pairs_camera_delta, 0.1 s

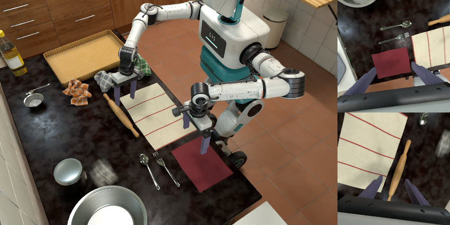R -216 -64 1393, -14 72 68, -71 40 -58, 80. L 105 104 1148, 0 64 76, -45 -68 57, 128. Base. Camera 1897, 0 -64 -77

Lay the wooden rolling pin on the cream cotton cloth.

R: position x=-15 y=+15 z=+3 rotation rx=-1.5 ry=+4.4 rz=+6.1 | L: position x=+0 y=+0 z=+0
